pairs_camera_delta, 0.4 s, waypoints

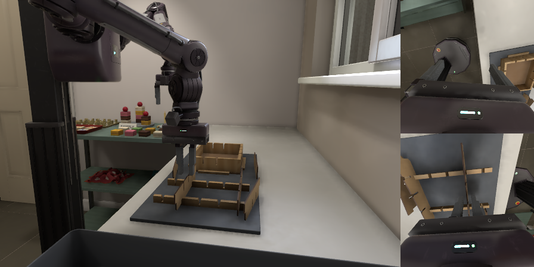R -36 93 682, 0 98 19, -98 -4 19, 18. L -136 -137 1168, -1 98 19, 89 9 -45, 110. Base. Camera 301, 0 -98 -19

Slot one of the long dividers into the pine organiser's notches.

R: position x=+1 y=+27 z=+5 | L: position x=+0 y=+0 z=+0 | base forward=+0 left=+0 turn_left=+0.0
